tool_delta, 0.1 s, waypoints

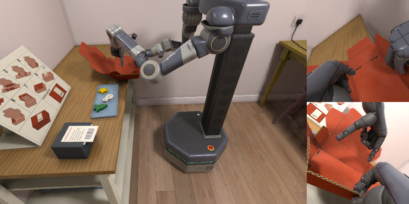R -114 518 1039, -45 89 2, -89 -45 2, 0, tips 12 39 124, 20 50 124, 6 53 125, -10 43 56, -22 42 51. L -212 459 993, 0 100 0, 25 0 -97, 72, tips 15 12 123, 15 -105 124, 7 -44 74, -10 -40 66, -21 -39 59. Base. Camera 1310, -1 63 78, 100 2 0

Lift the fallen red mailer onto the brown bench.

R498499501500500500500t506527488i499488494m500489494r500500500l501500500 L498514547500500500499t500500501i500500500m500500500r500500500l500500499 B500500500
